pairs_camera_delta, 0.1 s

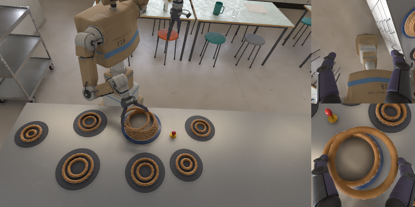R -114 87 1061, 31 87 39, -74 48 -47, 126, tips 0 -86 139, 0 87 138. L 109 -436 1123, -7 64 77, -47 66 -59, 126, tips 0 75 146, 0 -74 147. Base. Camera 994, 8 -63 -77

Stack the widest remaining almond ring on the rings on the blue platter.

R: position x=+31 y=-7 z=+17 rotation rx=+0.5 ry=-2.8 rz=-4.1 thumb thumb_x=+0 thumb_y=+11 thumb_z=+4 index index_x=+0 index_y=-20 index_z=+8 | L: position x=+0 y=+0 z=+0 rotation rx=+0.0 ry=-0.1 rz=+0.1 | base forward=+0 left=+0 turn_left=+0.0
